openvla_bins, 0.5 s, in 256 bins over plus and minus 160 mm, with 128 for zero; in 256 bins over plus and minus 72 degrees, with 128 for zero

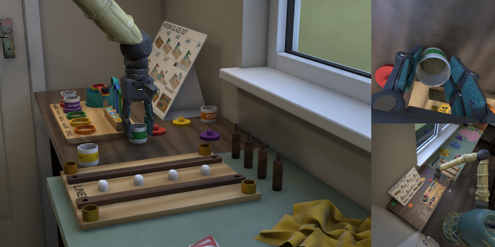R -133 13 1470, -1 95 30, -93 10 -34, 47. Base. Camera 497, 0 -95 -30

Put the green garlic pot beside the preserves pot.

97 86 114 128 144 133 95 128 128 128
